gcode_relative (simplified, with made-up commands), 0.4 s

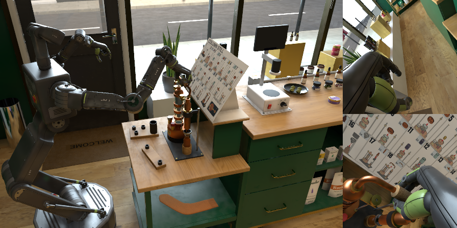R 620 -369 400, 0 -3 -100, 95 -33 1, 0, tips 17 42 121, 24 56 124, 5 57 123, -10 43 56, -22 42 51. L 470 305 383, 18 -3 -98, -97 17 -18, 31, tips 15 -15 124, 15 -78 125, 6 -43 74, -10 -40 66, -21 -39 59. Base. Camera -275 -1538 1074, 50 71 -50, 82 -58 -1

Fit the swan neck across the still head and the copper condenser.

T1 G91 G1 X0.5 Y0.3 Z-1.4
T1 M100 (thumb) -2.4 -1.2 0.6
T1 M100 (index) -0.3 -2.4 -0.8
T1 M100 (middle) 0.8 -2.2 -0.5
